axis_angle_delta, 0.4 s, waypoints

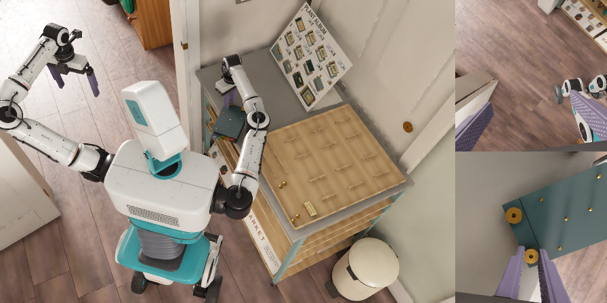R 616 -76 55, 1 0 -100, -81 58 0, 22. L 323 432 313, 0 0 -100, 0 -100 0, 128. Base. Camera -485 -298 1476, 51 10 -85, 26 -97 4

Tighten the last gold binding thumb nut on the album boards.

right position: 0.0 0.0 0.2; rotation: -0.03 0.04 -1.00 0.3; gripper: 3.7
left position: 0.0 0.1 0.1
base: 0.0 0.0 0.0
